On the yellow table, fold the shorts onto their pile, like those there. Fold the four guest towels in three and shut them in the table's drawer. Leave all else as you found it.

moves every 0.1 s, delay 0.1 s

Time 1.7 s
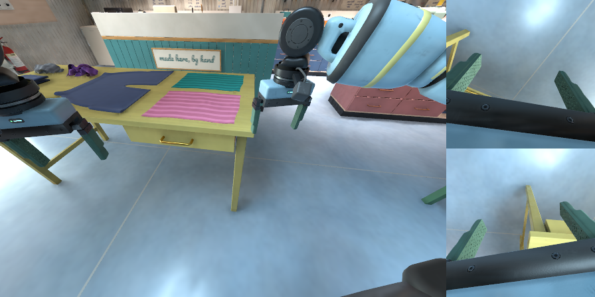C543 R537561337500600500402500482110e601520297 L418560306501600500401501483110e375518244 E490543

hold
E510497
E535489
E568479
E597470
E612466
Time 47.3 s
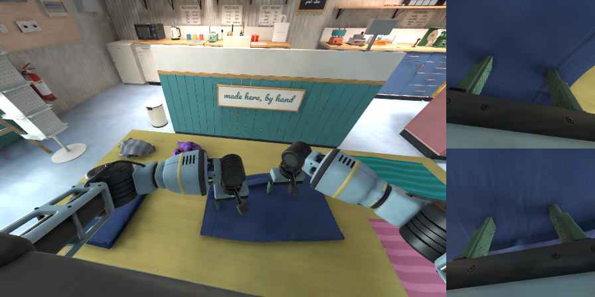C543 R561639335501600500400501493080e607576274 L507638319499600500401499488080e432580304 E509543

R500500511e494495506 L499500511
R499499517 L499500518
R498499521 L498500522
R499501522 L498501523
R499500522 L498501522
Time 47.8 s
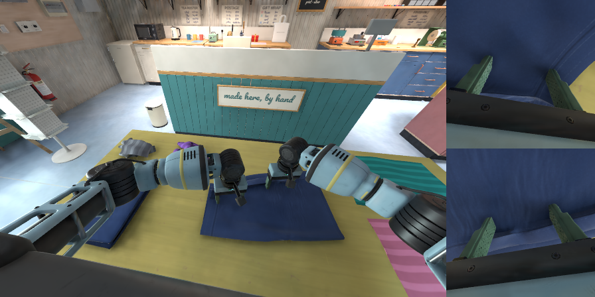C543 R560639343500600500400500493080e600575280 L506638328500600499401500488080e433579305 E509543

R499499521 L498500521
R499500519 L499500520e504494503
R499500518 L499500518e504494503
R500500518 L499500516e504496501
R500499516 L499500516e505497501
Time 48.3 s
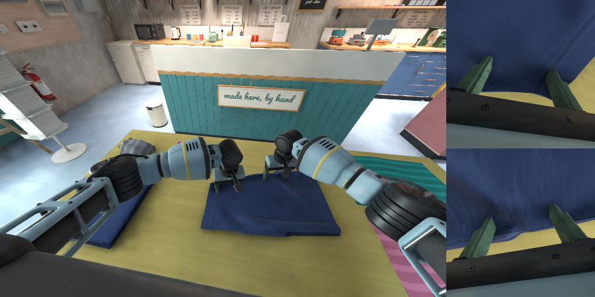C543 R560638354500600499400500493080e590572285 L505638338500600499401500488080e436576306 E509543

R500500514 L499501515e505497501
R500500513 L500501513500500499500
R499499513 L500500512
R499500511 L500500510
R500500509501500500500 L500500509501500500500
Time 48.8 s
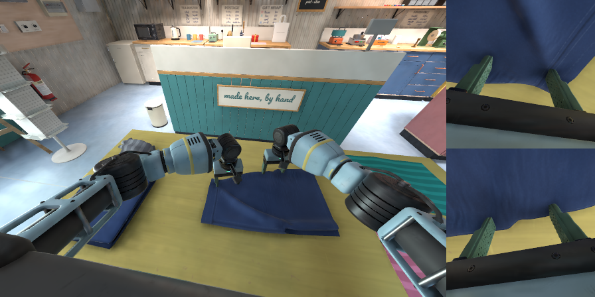C543 R560638361500600499400500493080e580570289 L505638346501600499401500488080e439575307 E509543

R501500508 L500499508
R501498507501500500500 L500498507
R501493506502500500500 L500494506
R500488506503500500500 L500489505
R501483505504500500500 L501483504
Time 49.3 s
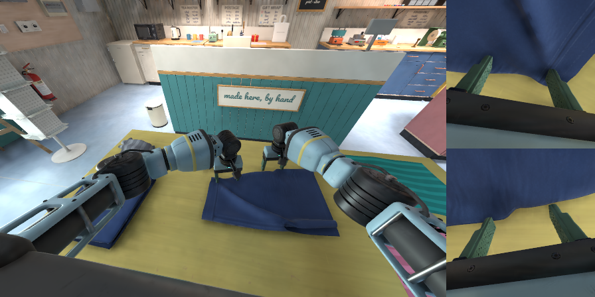C543 R560636365500600502400500493080e578568290 L505636350501600500401501488080e441573307 E509543

R501481504503500499500 L501481503
R501484502502500499500 L501483502
R500488501502500500500 L500488501
hold
L500498500
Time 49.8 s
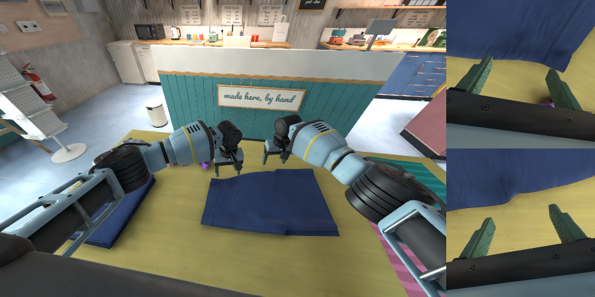C543 R560628366501600507400501493080e583566289 L505628351501600500401501488080e440570308 E509543

R499500500 L500500500
hold
hold
hold
R500500499500500500510 L502500493500501500510
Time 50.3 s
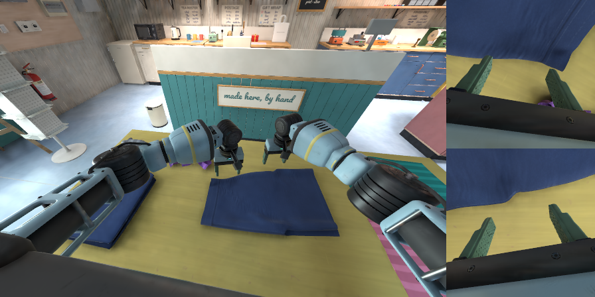C543 R560628366501600507400501493080e583566289 L505628351501600500401501488080e440570308 E509543

R499500498499501500500 L505499484
R499500496499502500500 L508498476500502500500
R499500495499502500500 L511498471500503500500e498501499
R500501495498502500500 L514499470500504500500e501500499
R499500495498502500500 L516498471500504500500
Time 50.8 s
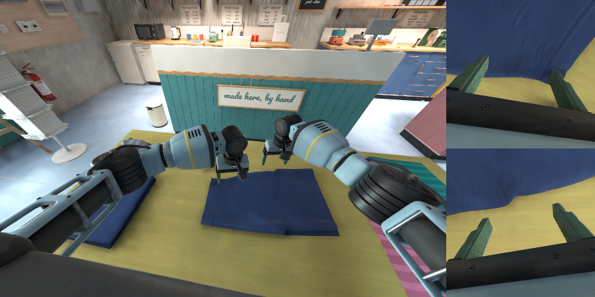C542 R560628365501600505400501496090e583566289 L510628338501600501400501493090e439571308 E509543

R498501494498503500500 L516500471499504500500
R499500495499503501500 L517499473499503500500
R499500495499502501500 L518499475500503501500
R499500494498502500500 L519499476500504500500
R499500494498502500500 L520500477500504500500
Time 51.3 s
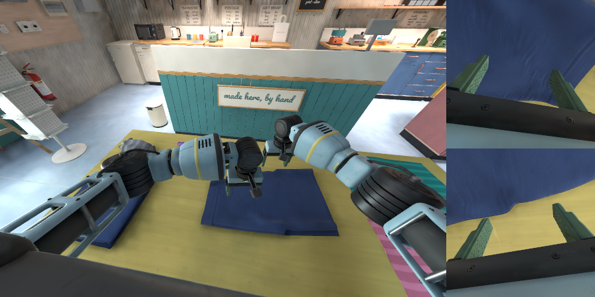C543 R559629362500600502400500501090e585567289 L520627324500600500400500500090e445573307 E509543

R498500494499503500500 L519500479500503500500
R498500494499503500500 L520499480500503500500
R499501494499502500500 L522500482499503500500
R499501493499502500500e507499498 L526501483499503500500e525498496
R499501492499502500500 L530502483500503500500
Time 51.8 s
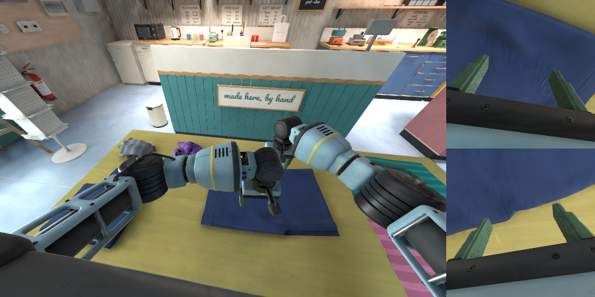C543 R558629358501600500400501505090e588568287 L532628313500600499400500506090e456574305 E509543

R498501493500502501500 L534502484
R498503492500502501500 L535504485500502500500
R498504493500502500500 L532505488
R499505495 L526507492500502500500
R499509497500501500500 L516511495
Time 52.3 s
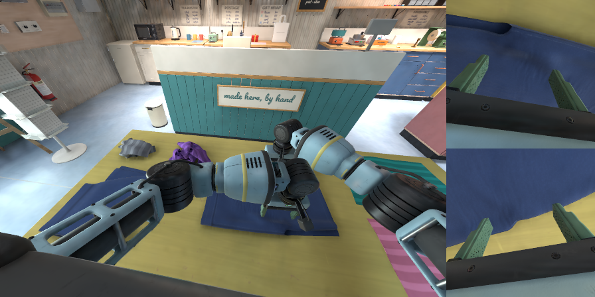C543 R557630355500600500400500509090e591569286 L550630306499600500400499509090e474574298 E509543

R500514499 L507515498500501499500
R499518500 L502518499
R499517500 L500517500
R500511500 L500511500
hold
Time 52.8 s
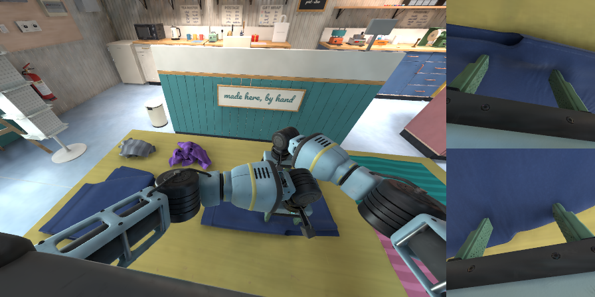C543 R557638354500600500400500510090e590573285 L552638306500600499401500510090e476578296 E509543

R500500500
hold
hold
R500502500 L500501500
R500504500 L500503500
R500504500 L500504500
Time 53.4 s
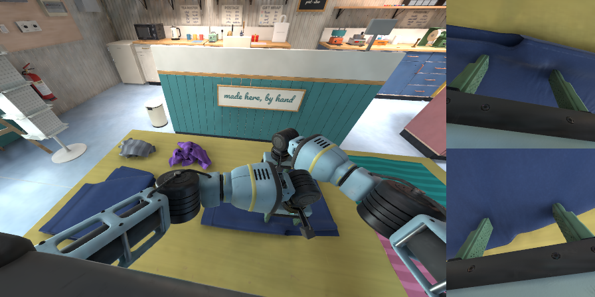C543 R557639354500600500400500509090e589574285 L552639306500600500401500510090e476578296 E509543

R500504500500501500490 L500504500500500500490
R500504500 L500504500
R500505500 L500504500500500500497
R500505500500500500497 L500504500
L500504500
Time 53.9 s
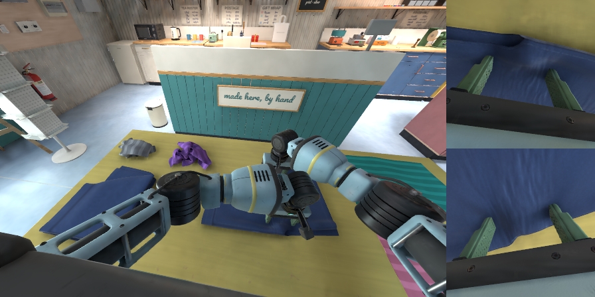C542 R557640355500600500401500510078e589574285 L552640306500600500401500510079e476579296 E509543

hold
R500505500499500500490 L500504500500500500490
hold
hold
R501504500
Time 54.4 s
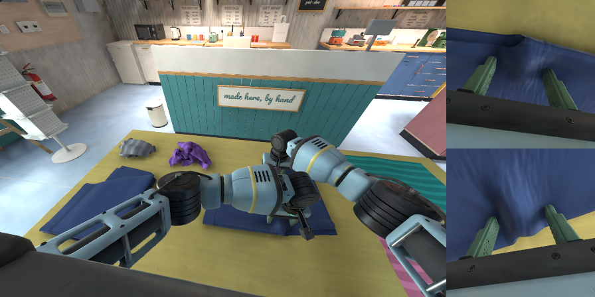C542 R557640355500600500401500510069e588574286 L552640306500600500401500510070e476578295 E509543

R501504500500500500490 L500503501500500500490
hold
L500504500
hold
R501505499500500500490 L500504500499500500490
hold
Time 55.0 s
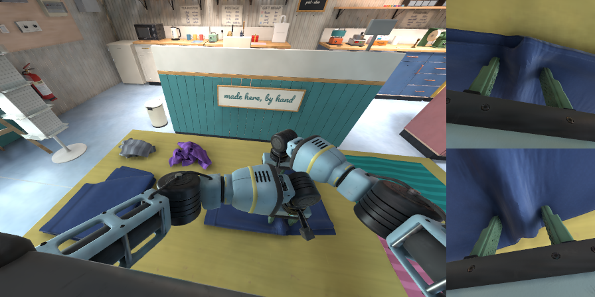C542 R557640355500600500401500510053e589574285 L552640306500600500401500510054e476578295 E509543

L500503501500500500497
L499504501
R501504500499500500490 L499504501500500500490
hold
R502505500500500500497
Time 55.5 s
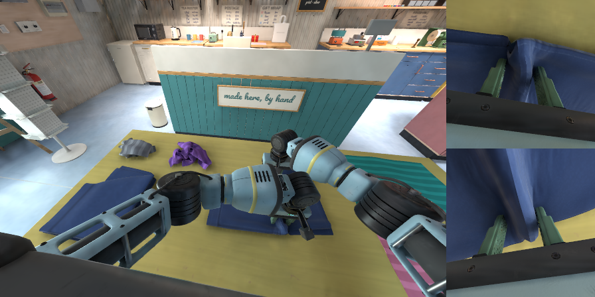C542 R557640355500600500400500510041e588574286 L552640306500600500401500511040e476578295 E509543

hold
R502505499500500500490 L500504500500499500490
hold
hold
hold
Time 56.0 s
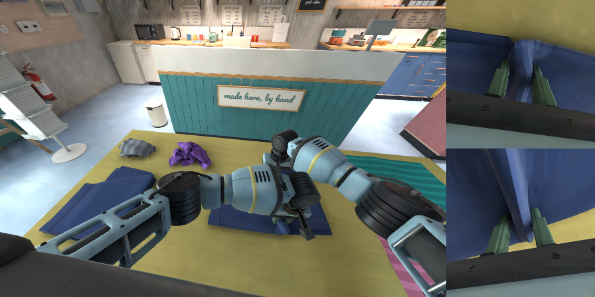C542 R557640354500600501400500510030e589574285 L552640306500600500400500510030e476579295 E509543

R501505500499500500490 L499504500499500500490
hold
R501505500500500500497 L499504501500500500497
hold
R502505499499500500490 L499505500500500501490
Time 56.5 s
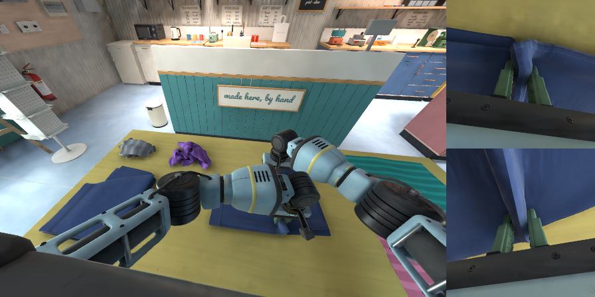C542 R557640355500600501400500510020e589574285 L552640306501600500401501510020e476579296 E509543

hold
R501505500
L499504500
R501505500500501499493 L499504501499500500493
R501505500500501499494 L499504501499500500493
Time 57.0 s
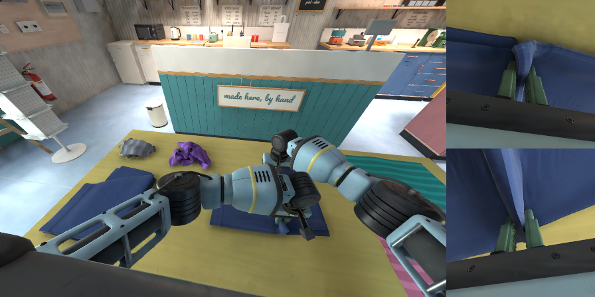C542 R557640355500600500401500510008e588574285 L552640306501600500401501510010e476579295 E509543

R502505500500500500500 L498504500500500501495
L498505500500500501495
L499504500499500501495
hold
L498505500
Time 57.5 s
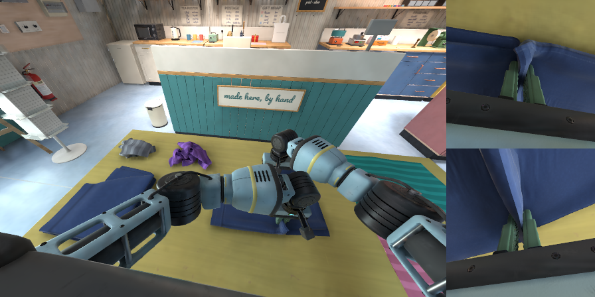C542 R557640354500600500400500510008e589574285 L552640306500600500401500510009e476579295 E509543

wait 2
R502499499 L498499500
R502492499 L498492500
R501483500 L499483501
R500475500 L499475500
R499473500 L498473500501500501500
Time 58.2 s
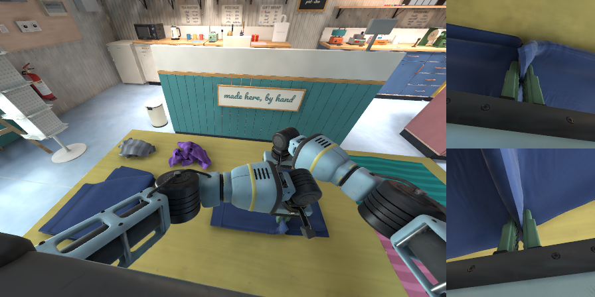C543 R557635354500600500400500510008e591571285 L551635306500600500401500510007e475576297 E509543

R499474500 L498473500
R499474500500500501500 L498474500500500502500
R498474500500500502500 L497474500
R496474501 L496474500500500502500e499485506
R494474500500500502500 L494474500e499483507
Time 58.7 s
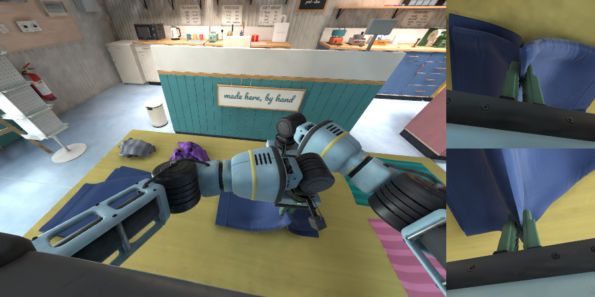C543 R556620354498600500401498510008e593566286 L550620306497600500401497510007e475569300 E509543

R493474500500500502500 L493475500500500502500e498481507
R493474501500500502500 L492475500500500502500e497477508
R491476500500500502500 L492475500500500502500e496474508
R490474501 L491474500500500502500e495473508
R489475501500500502500 L490475500500500503500e495474506
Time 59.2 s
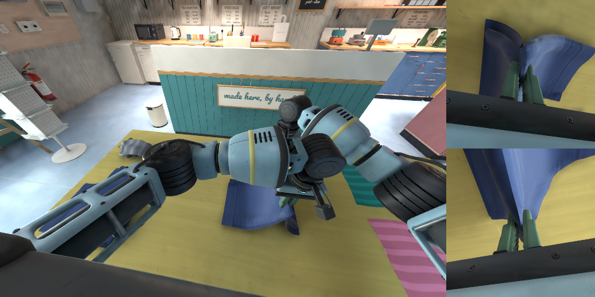C543 R552606354495600501401495510008e592560288 L546605306494600501401494510007e473556304 E509543

R489475501 L489476500e494474506
R492480501500500501500 L492480500500500502500e494480504
R494487500500500501500 L494486500
R497493500 L497492500
hold
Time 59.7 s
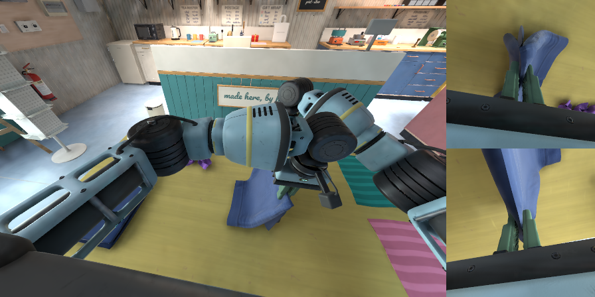C543 R547595354492600501401492510008e590555289 L542594306491600501401491510007e470547306 E509543

hold
hold
hold
hold
hold
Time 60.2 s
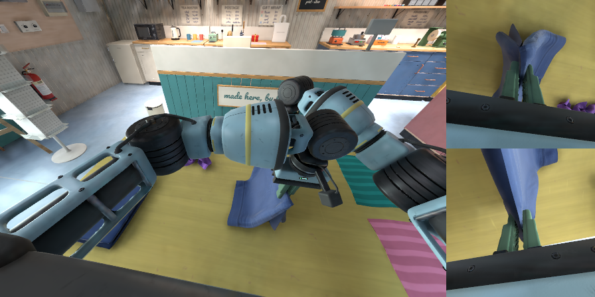C543 R547594354492600501401492510008e590555289 L542594306491600501401491510007e470547306 E509543

hold
hold
hold
hold
hold
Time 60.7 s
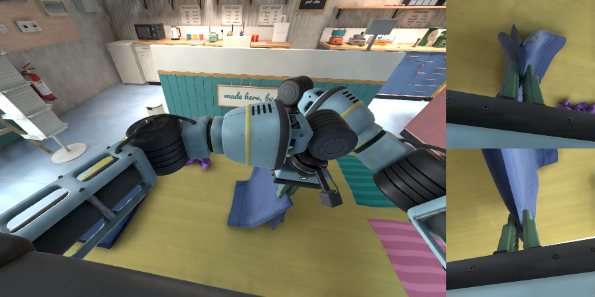C543 R547595354492600501401492510008e590555289 L542594306491600501401491510007e470547306 E509543

hold
hold
hold
hold
hold
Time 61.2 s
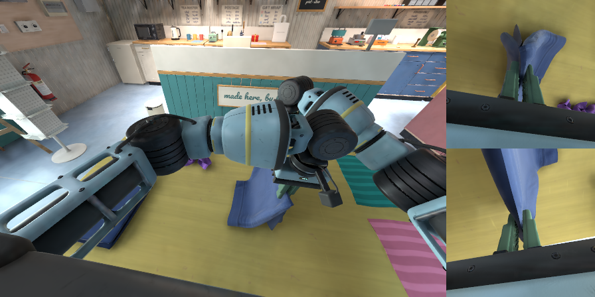C543 R547595354492600501401492510008e590555289 L542594306491600501401491510007e470547306 E509543

hold
hold
hold
hold
hold
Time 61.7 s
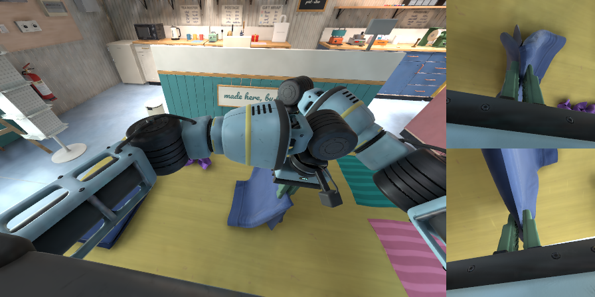C543 R547595354492600501401492510008e590555289 L542594306491600501401491510007e470547306 E509543

hold
hold
hold
hold
hold
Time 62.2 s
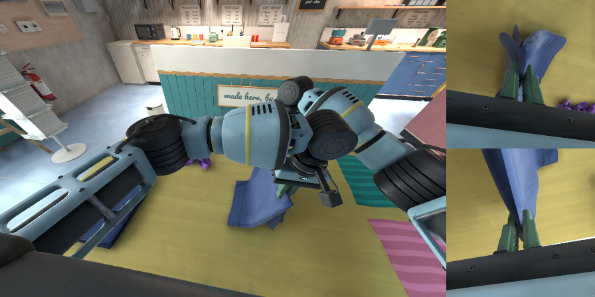C543 R547595354492600501401492510008e590555289 L542594306491600501401491510007e470547306 E509543

hold
hold
hold
hold
hold
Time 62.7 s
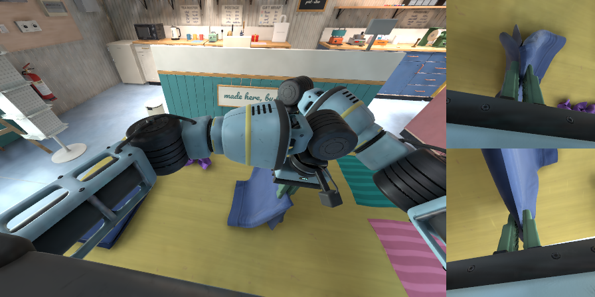C543 R547595354492600501401492510008e590555289 L542594306491600501401491510007e470547306 E509543

hold
hold
hold
hold
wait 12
R498493500500501501500 L497493499500501501500e498490501
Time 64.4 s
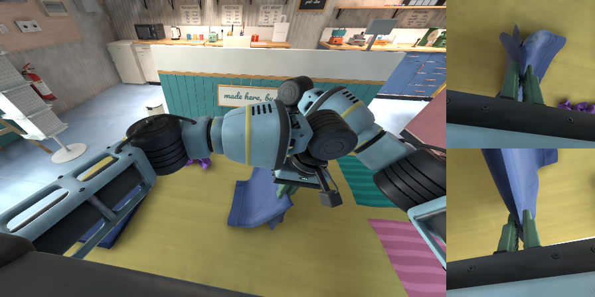C543 R547595354492600501401492510008e590555289 L542594306491600501401491510007e470547306 E509543

R496486499500502502500 L494486498e496480502
R494478497500502503500 L491479498500502502500e495475501
R492473496500503503500 L488474497500503503500e495469500
R492470497501503503500 L487470497500503504500e493468499
R492471497500503503500 L486471496500503504500e493469498
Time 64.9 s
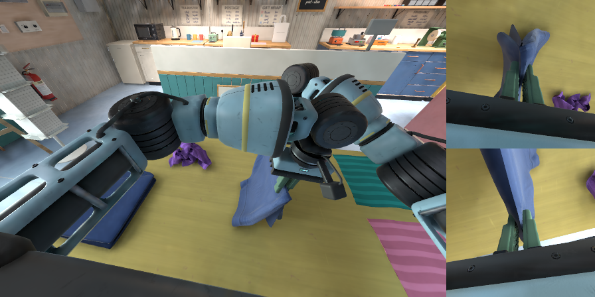C543 R544583353487599502402487514008e590551290 L537583305487599502402487514007e468534306 E509543

R492471497500504504500 L487471497500503503500e493469497
R492470497500504504500e500484501 L488470497500503503500e493467495
R493470496500503503500e501478500 L488471497500503504500e494469493
R493471496500503503500e501478499 L488472497500503504500e494469492
R494477497500503503500 L490477497500503503500e495477493
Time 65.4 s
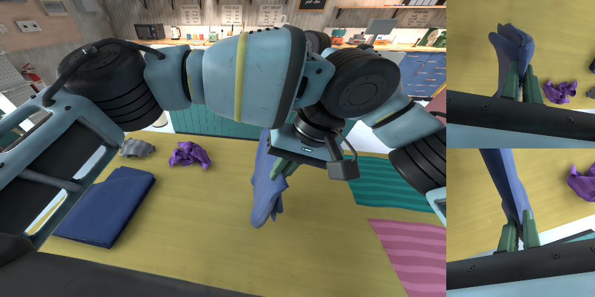C543 R540566351481598503404481521008e589541290 L530566303481598503404481520007e464516303 E509543

R496484499500502502500 L492484498500502502500e495482494
R497491500 L496491500
R499498500 L499497500
hold
hold
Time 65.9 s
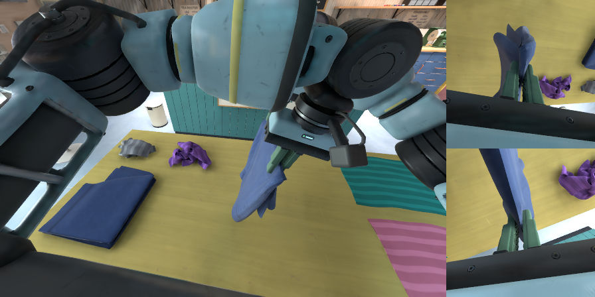C543 R538562351479598503405479522008e589538290 L528562302480598503405479522007e462511301 E509543

hold
hold
hold
hold
B500501501
